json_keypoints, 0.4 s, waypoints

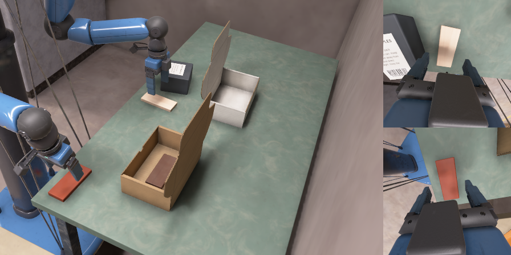R 262 -177 73, 2 26 -97, 100 -7 0, 85. L 325 297 83, 6 -2 -100, -8 -100 1, 85. Base. Camera 777 -708 888, -21 71 -67, 92 37 9
{"right": {"points": [259.4, -207.5, 188.9, 209.3, -173.1, 72.8, 314.4, -180.4, 73.1]}, "left": {"points": [317.7, 298.5, 202.6, 321.0, 244.3, 83.4, 329.7, 348.9, 82.3]}, "base": [0.0, 0.0, 0.000]}

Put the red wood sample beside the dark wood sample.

{"right": {"points": [261.0, -200.1, 132.5, 210.9, -165.7, 16.4, 316.0, -173.0, 16.6]}, "left": {"points": [317.9, 298.5, 202.5, 321.1, 244.3, 83.3, 330.0, 348.9, 82.2]}, "base": [0.0, -0.1, 0.000]}
